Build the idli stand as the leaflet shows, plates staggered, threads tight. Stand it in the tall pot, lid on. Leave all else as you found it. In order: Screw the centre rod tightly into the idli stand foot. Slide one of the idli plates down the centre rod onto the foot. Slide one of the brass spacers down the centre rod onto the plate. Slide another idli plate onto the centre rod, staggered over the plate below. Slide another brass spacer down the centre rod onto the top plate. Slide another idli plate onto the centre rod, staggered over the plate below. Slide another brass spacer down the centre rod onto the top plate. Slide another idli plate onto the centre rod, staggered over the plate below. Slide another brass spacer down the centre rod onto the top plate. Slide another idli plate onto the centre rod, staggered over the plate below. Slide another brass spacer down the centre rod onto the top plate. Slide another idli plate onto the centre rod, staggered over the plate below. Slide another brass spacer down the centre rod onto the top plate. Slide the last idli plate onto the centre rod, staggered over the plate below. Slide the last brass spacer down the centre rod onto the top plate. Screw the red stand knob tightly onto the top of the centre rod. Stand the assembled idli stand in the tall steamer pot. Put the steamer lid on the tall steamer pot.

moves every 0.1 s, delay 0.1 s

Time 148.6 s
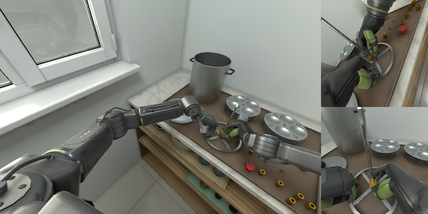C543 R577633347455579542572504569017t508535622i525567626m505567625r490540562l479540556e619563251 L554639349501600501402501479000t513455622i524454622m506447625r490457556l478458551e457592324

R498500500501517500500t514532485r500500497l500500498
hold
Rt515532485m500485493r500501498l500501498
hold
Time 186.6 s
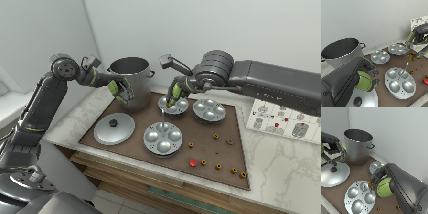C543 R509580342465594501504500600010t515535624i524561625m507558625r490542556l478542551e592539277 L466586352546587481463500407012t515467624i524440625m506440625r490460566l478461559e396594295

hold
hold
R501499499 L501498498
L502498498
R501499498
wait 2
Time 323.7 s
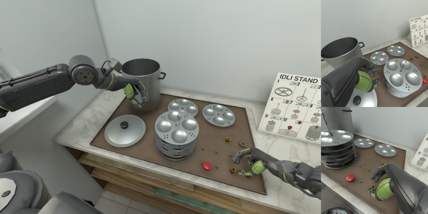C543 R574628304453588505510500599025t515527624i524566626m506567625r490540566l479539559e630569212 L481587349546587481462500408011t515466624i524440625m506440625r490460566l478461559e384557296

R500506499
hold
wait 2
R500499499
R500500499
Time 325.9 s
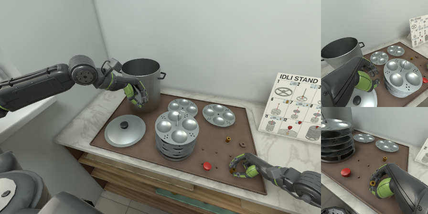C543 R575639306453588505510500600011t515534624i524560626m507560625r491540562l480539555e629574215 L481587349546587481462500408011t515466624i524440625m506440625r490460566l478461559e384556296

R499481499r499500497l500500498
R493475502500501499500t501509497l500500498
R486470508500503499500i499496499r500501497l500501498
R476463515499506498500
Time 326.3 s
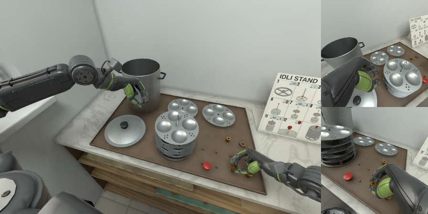C543 R573630307454589505511500599010t515534624i524558625m506559625r490540559l479539553e629572215 L481587349546587481462500408011t515466624i524440625m506440625r490460566l478461559e384556297

R468455520499508496500e496495538
R463451523499509496500i499494498r500501499l500501499
R462449524499509496500t501510497i498493498m500495498
R462449523499509496500r500502499l500501499
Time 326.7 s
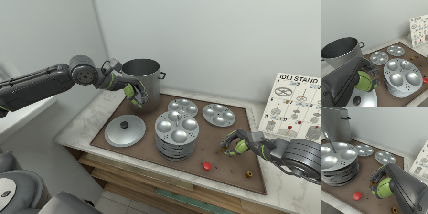C543 R559611316459591509524501597009t515534624i524558626m506559625r490541557l478541551e628570229 L481587349546587481462500408011t515466624i524440625m506440625r490460566l478461559e384557296

R463449522499509496500
R464451522499509496500i499494498l500501500
R465454521499509497500
R466463518500507497500
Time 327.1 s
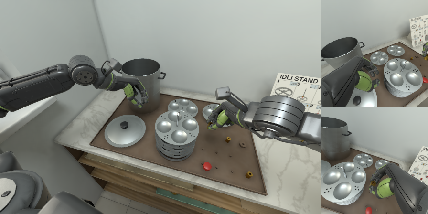C543 R543589327466593513537500593009t515534624i524558626m506559625r490543556l478542551e617561255 L481587349546587481462500408011t515466624i524440625m506440625r490460566l478461559e384556296

R466473516500505498500
R469486511500503499500
R474497507
R481501505
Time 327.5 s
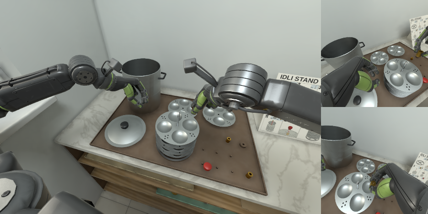C543 R528580333469594515543500590009t515534624i524558626m506559625r490543556l478542551e603552272 L481587349546587481462500408011t515466624i524440625m506440625r490460566l478461559e385556296

R487501502
R494501500
R499500499
hold
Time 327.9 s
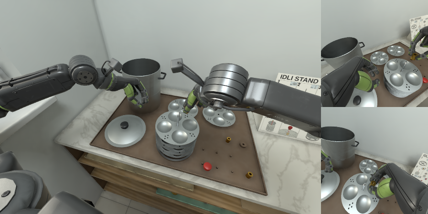C543 R523581335469594515543500590009t515534624i524558626m506559625r490543556l478542551e597552276 L481587348546587481462500408011t515466624i524440625m506440625r490460566l478461559e385556296

hold
hold
R493502503
R487504507
R488505506
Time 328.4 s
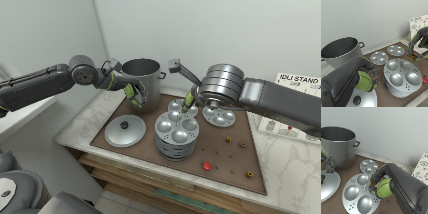C543 R521582336469594515543500590009t515534624i524558626m506559625r490543556l478542551e596552277 L481587349546587481462500408011t515466624i524440625m506440625r490460566l478461559e384556296

R492505503
R497505500
R500505499
R501504498
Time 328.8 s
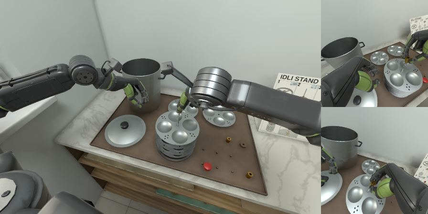C543 R518584338469594515543500590009t515535624i524558626m506559625r490543556l478542551e593553279 L481587348546587481462500408011t515466624i524440625m506440625r490460566l478461559e385556296

hold
hold
hold
R501504498
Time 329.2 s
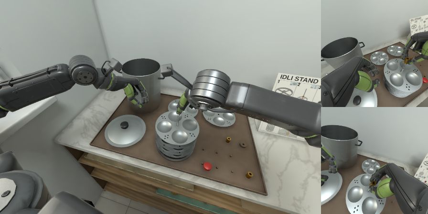C543 R518585338469594515543500590009t515535624i524558626m506559625r490543556l478542551e592553279 L481587349546587481462500408011t515466624i524440625m506440625r490460566l478461559e385556296

R501512498
R501523499t500509498i499494498
R501532499
R501532499
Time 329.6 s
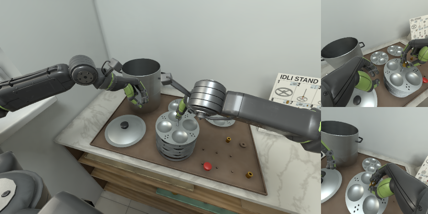C543 R518593338469594515543500590009t515534624i524558625m506559625r490543556l478542551e593557279 L481587349546587481462500408011t515466624i524440625m506440625r490460566l478461559e385556296

R502526499
R502517498
R501510498t500508498i499496499m500497499
Rt500503499i500499499m500499499
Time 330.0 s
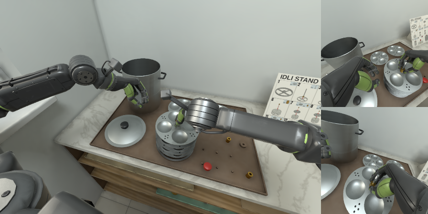C543 R518603338469594515543500590009t515534624i524558625m506559625r490543556l478542551e593563278 L481587348546587481462500408011t515466624i524440625m506440625r490460566l478461559e385556296

Rt500499500i500501500m500501500
Rt500497500i500503500m500503500
Rt500495500i500505500m500505500
Rt500493500i500509500m500507500r500500503l501498502
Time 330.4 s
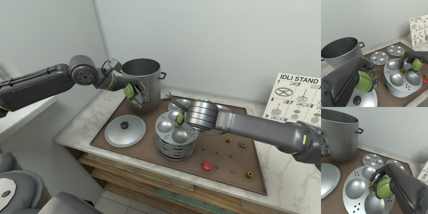C543 R518604338469594515543500590014t515531625i524560626m506561625r490543556l478542551e593564278 L481587348546587481462500408011t515466624i524440625m506440625r490460566l478461559e385556296

Rt500496500i499506500r500499504l500499503
Rr500498507l500498505
hold
Rr499501503
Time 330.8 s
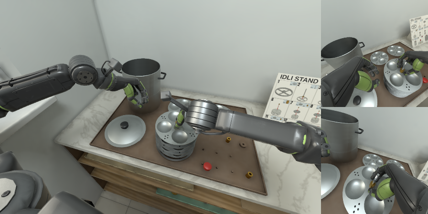C543 R518604338469594515543500590025t515527624i524567626m506567625r490541562l478540555e593564278 L481587349546587481462500408011t515466624i524440625m506440625r490460566l478461559e385556296

Rr500500502l501500502
Rr500500502
Rl500500502
R502498498r500499501l500500502
R508493495r500499501
R516487493500501501500t500503500i500497500m501497500
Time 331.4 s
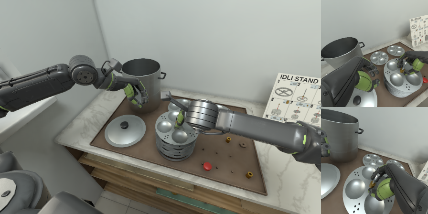C543 R518604338469594515543500590026t515526624i523567626m506567625r490541566l478539559e593564278 L481587348546587481462500408011t515466624i524440625m506440625r490460566l478461559e385556296

R519482496499505504500t500505499m500499500
R520478502497511508500t500503500m500497500
R520474512495520514500t500503499i500498499m500499499
R520471521494527519500t500499500i500499500m500501500 L502500499
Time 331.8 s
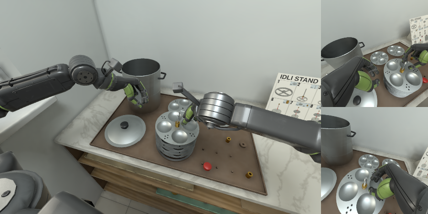C543 R525597337464592516550505586020t515530624i523564626m506565625r490540566l478539559e599561274 L481587349546587481462500408011t515466624i524440625m506440625r490460566l478461559e384556296

R521474526493531522500t500499500m500500501 L509502502502499500500
R524481529492532523500m500499501 L521505505503498501500
R526495531492533523500 L537510508505497502500
R525508530493533523500 L550514513507496502500
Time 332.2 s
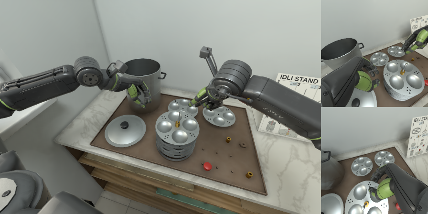C543 R534586349446579527576534555019t515530624i523563625m506565625r490540566l478539559e598560275 L486588350546587483463502407011t515466624i524440625m506440625r490460566l478461559e388558300

R521522525493533523500 L558516517509496502500
R517534519493532523500 L560517520510495503500
R513543514493533523500 L559516526510494503500
R510547511493533523500 L555514533510494502500e559516529
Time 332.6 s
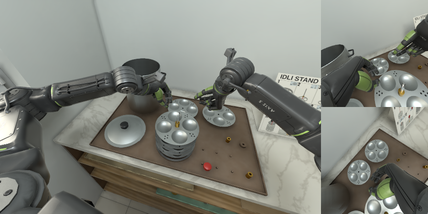C543 R543594362439563548575566509019t515530624i523563625m506564625r490540566l478539559e595569275 L509596358543590496468511406011t515466624i524440625m506440625r490460566l478461559e407566318

R508546509494530522500 L548514541511494502500e556511522
R507543508494527519500 L539515549511494503500e550510515
R505538507494524516500 L526522553511494503500e543512509
R503534507496519514500 L512530555511494503500
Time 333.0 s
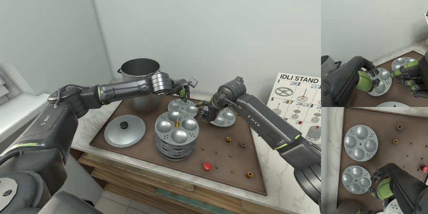C543 R547615368447549569544585473019t515530624i523563625m506564625r490540566l478539559e591582274 L530603377538591512475523406011t515466624i524440625m506440625r490460566l478461559e431572328

R501530506497513510500 L497536552511494502500
R499526505498508505500 L487538547510495502500
R498519504500504502500 L484535541508495502500
R499513502 L485529536507496502500
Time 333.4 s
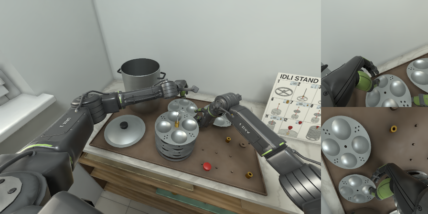C543 R548629371456546577523589461019t515530624i523563625m506564625r490540566l478539559e585589273 L530619400533590528481536409011t515466624i524440625m506440625r490460566l478461559e441579328

R499505500 L488521531
R500501499 L491514527502499500500e518501501
L493507520e515499501
L495503513501499500500e513499501
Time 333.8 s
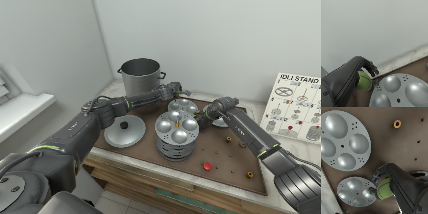C543 R548633373457545578522589461019t515530624i523563625m506564625r490540566l478539559e584590273 L525630414530589535483541410011t515466624i524440625m506440625r490460566l478461559e448583327

L498501505
L499499500
hold
hold
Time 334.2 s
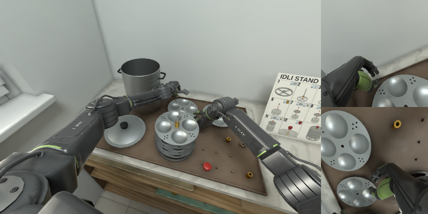C543 R548633373457545578522589461019t515530624i523563625m506564625r490540566l478539559e584590273 L524631418530589535484541410011t515466624i524440625m506440625r490460566l478461559e450582328

hold
L501504498
L502510498
L502510498501500501500
L501508498
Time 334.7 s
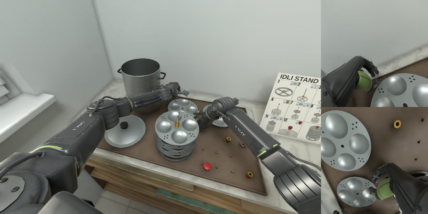C543 R548633373457545578522589461019t515530624i523563625m506564625r490540566l478539559e584590273 L524634418530589535484541410011t515466624i524440625m506440625r490460566l478461559e452584327

L500506498
L500505498
hold
hold
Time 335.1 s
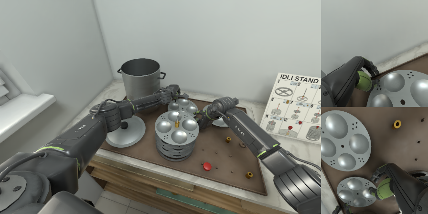C543 R548633373457545578522589461019t515530624i523563625m506564625r490540566l478539559e584590273 L524637418529589536484542411011t515466624i524440625m506440625r490460566l478461559e453586326

hold
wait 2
L501498498
hold
hold
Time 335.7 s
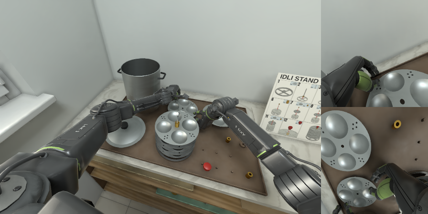C543 R548633373457545578522589461019t515530624i523563625m506564625r490540566l478539559e584590273 L524638418529589536484542411011t515466624i524440625m506440625r490460566l478461559e453586326

hold
L500500498
L500502498
L500503498
L500502498
Lt500501501
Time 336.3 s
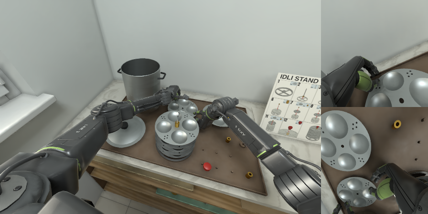C543 R548633373457545578522589461019t515530624i523563625m506564625r490540566l478539559e584590273 L524639418529589536484542411011t515466624i524440625m506440625r490460566l478461559e454587326

hold
Lt500503501
hold
hold
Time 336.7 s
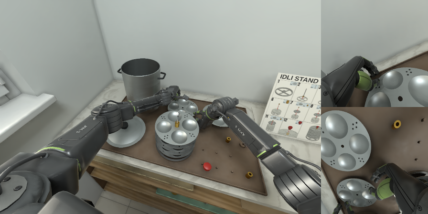C543 R548633373457545578522589461019t515530624i523563625m506564625r490540566l478539559e584590273 L524639418529589536484542411010t515465624i524440625m506440625r490460566l478461559e454587326

L500502499t500504501
L500504499
L501503498
Lt501505501
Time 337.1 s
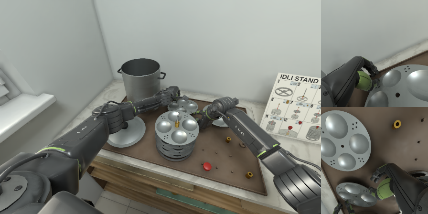C543 R548633373457545578522589461019t515530624i523563625m506564625r490540566l478539559e584590273 L524640418529589536484542411010t515465624i524440625m506440625r490460566l478461559e455587326

hold
hold
R497494504 Lt501505502
R494491511500501500500
R492494513 Lt501506502
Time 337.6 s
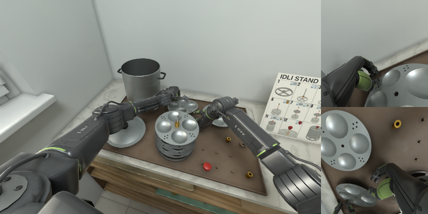C543 R547632374457545578522589461019t515530624i523563625m506564625r490540566l478539559e583590274 L524640418529589536484542411010t515465624i524440625m506440625r490460566l478461559e455587326

R492499512t500504500i500495500m500495500
R494501510
R495501508i500494500m500495500 Lt500507501
R498500504t500503501i500494500m500495500
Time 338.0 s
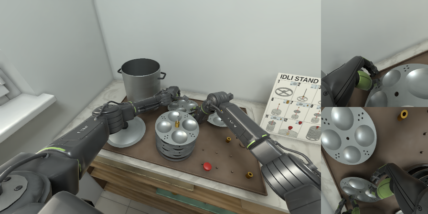C543 R544631379457545578522589460012t515533624i524560626m506560626r490540566l478539559e576586279 L524640418529589536484542411011t515465625i524440625m506440625r490460566l478461559e455587326

Rt500503501i500494500m500495500
Rt500504500i500494500m500494500
Rt500506500i500497500m500495500 L501499497t500507501
Rt500506500i500499499m500499500 L500494497
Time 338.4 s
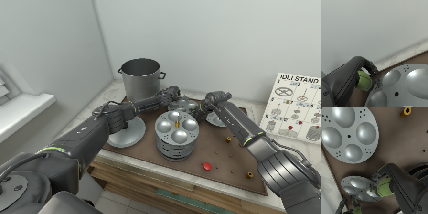C543 R543632381457545578522589460003t515536625i524554626m506554626r490540566l478539559e574585280 L524640418529589536484542411011t515466624i524440625m506440625r490460566l478461559e455587326

Rt500503500i500499499m500498499 L500488498
Rt501515494i498490497m499492496r500500499l501500499 L500485498
Rt503529485i496484493m499485491r500500497l501500497 L500485498t500497499
Rt506539477i494480490m498482488 L500490498t500495499
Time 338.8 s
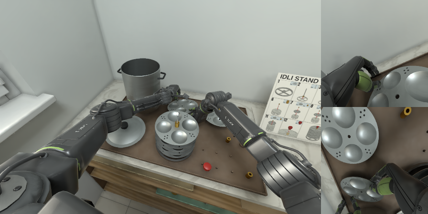C543 R543632381457545578522589460000t515538625i524551626m506552626r490540566l479539559e574585280 L524637418529589536484542411017t515472625i524440625m506440625r490460566l478461559e453586326

Rr500500497l500500497
Rt505537479m500483490r500500497
Ri493480490r500500497l500500498
Rr500500497l501501498 Lt500499500
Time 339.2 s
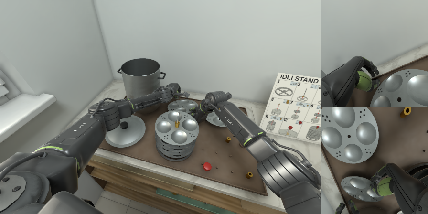C543 R543632381457545578522589460000t515540624i524550626m506551625r490540562l479539556e574585280 L524635418529589536484542411013t515468624i524440625m506440625r490460566l478461559e452585327

L500498498
R500498498r500501497l500501498
hold
R500498498
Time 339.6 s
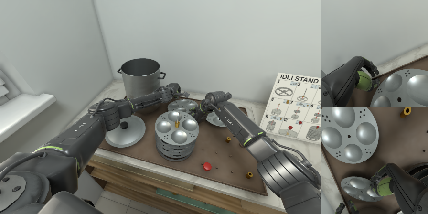C543 R543632381457545578522589460000t515540624i525550626m506551625r490540559l479541553e574585280 L524635418529589536484542411012t515467624i524440625m506440625r490460566l478461559e452585327

Rr499501499l500501498
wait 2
R501494497504500503500r500501499 L503495488
R502488495509500505500 L506489477499500500500e488497501
R503481494514500508500 L510477465497501499500e482491503
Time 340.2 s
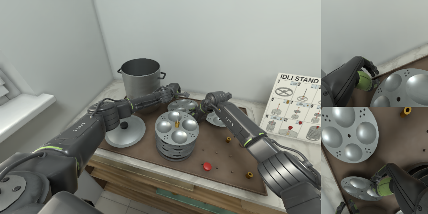C543 R543631381456543579521590462000t515540624i525550626m506551625r490542557l478542551e576586278 L525634416529589536484542411012t515467624i524440625m506440625r490460566l478461559e451585326

R503474494519500511500 L514465456495503499500
R501469496520500511500 L516458452493504498500
R500467499519500510500 L515454452492505498500
R502470500515499509500 L507455449490506498500e483478504
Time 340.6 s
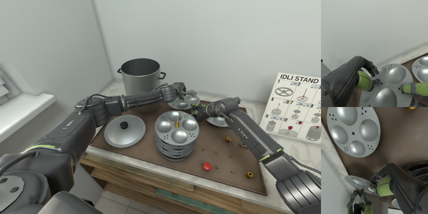C543 R543619380453516587508599486000t515540624i525550626m506551625r490542556l478542551e586594270 L531621399532590529482536409012t515467624i524440625m506440625r490460566l478461559e442580328

R507474497511496507500 L496461445489506497500e476480501
R517479487507491504500 L481471444489506497500e467485496
R528484477503486502500 L467478446490506497500e457487490
R537487469501483501500 L456482451490506498500
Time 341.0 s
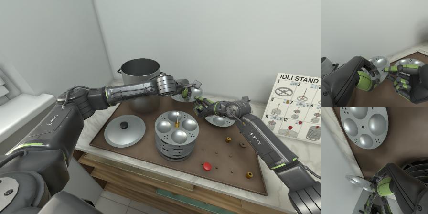C543 R547608378446496584498600503000t515539624i525549625m506551625r490542556l478542551e593596264 L529604376539591513476524406011t515466624i524440625m506440625r490460566l478461559e430572328

R541486465501481501500 L449483458489506498500
R540485462501480501500 L444482467489506497500
R537484461500479500500 L443481475490506497500
R533482458500478500500 L447482481492505498500
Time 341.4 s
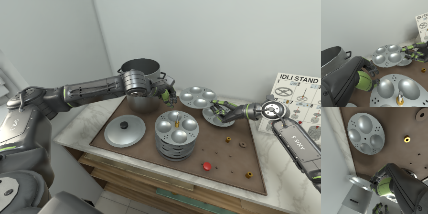C543 R563602363426495567496600503000t515539624i525549625m506551625r490542556l478542551e606593255 L508596358543590497469512406012t515466624i524440625m506440625r490460566l478461559e405566317

R528479456501478501500 L454483485493504498500
R522478454501478501500 L463485489494504498500
R515477453500478500500 L471488492495503498500
R503476454499478500500 L480491494497502499500
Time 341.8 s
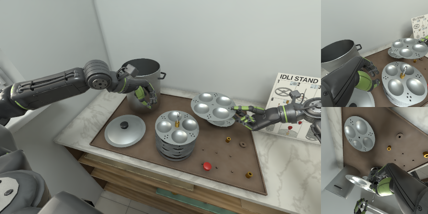C543 R575593343409495540495600503000t515539624i525549625m506551625r490542556l478542551e614588248 L488589350545588485463503407012t515466624i524440625m506440625r490460566l478461559e388559302

R492475457500477501500 L487494496498501500500
R481478464500478501500 L493496498
R473481472500481500500t506538479i493480490m499484491r500501500
R471484479500484500500
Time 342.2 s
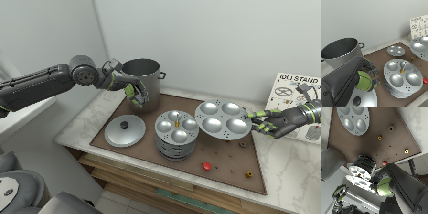C543 R572584324401494509495600501000t515539624i525549625m506550625r490542556l478542551e617584246 L481587349546587481462500408012t515466624i524440625m506440625r490460566l478461559e384557297

R473487485499487500500 L500500499
R477491495500491500500
R481494504500495501500
R486498507500497501500
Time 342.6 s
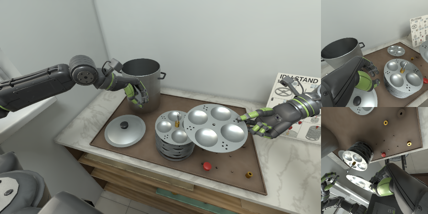C543 R560578318401495490495600500000t515539624i524550625m505550625r490543556l478542551e614582251 L481587349546587481462500408012t515466624i524440625m506440625r490460566l478461559e384557296

R491499506
R496499503
hold
hold
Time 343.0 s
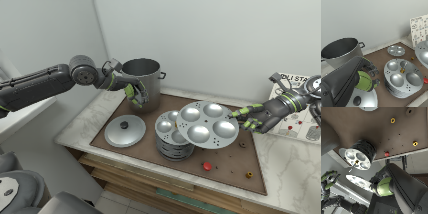C543 R555578321401495487495600499000t515539624i524550625m505550625r490543556l478542551e612582255 L481587349546587481462500408012t515466624i524440625m506440625r490460566l478461559e384557296

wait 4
R501499499
hold
L501499499
hold
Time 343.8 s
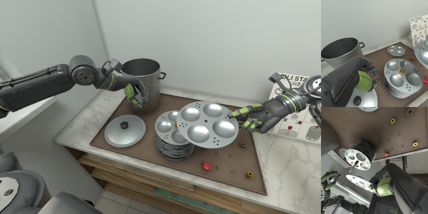C543 R556578321401495487495600499000t515539624i524550625m505550625r490543556l478542551e612582255 L481587349546587481462500408012t515466624i524440625m506440625r490460566l478461559e384557296

hold
hold
R496499504
R490499510
R482499518
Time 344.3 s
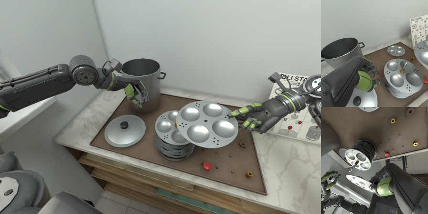C543 R555578322401495487495600499000t515539624i524550625m505550625r490543556l478542551e611582256 L481587349546587481462500408012t515466624i524440625m506440625r490460566l478461559e384557297

R477499524t506538478m499485492
R476499525
R478501523 L500499498
R482503519
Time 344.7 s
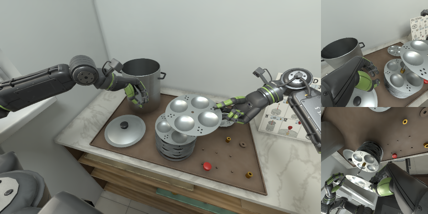C543 R546578332401494487495600499000t515539624i524549625m506550625r490543556l478542551e603580265 L481587349546587481462500408012t515466624i524440625m506440625r490460566l478461559e385557296

R486504515
R491503509
R494502505
R497501502
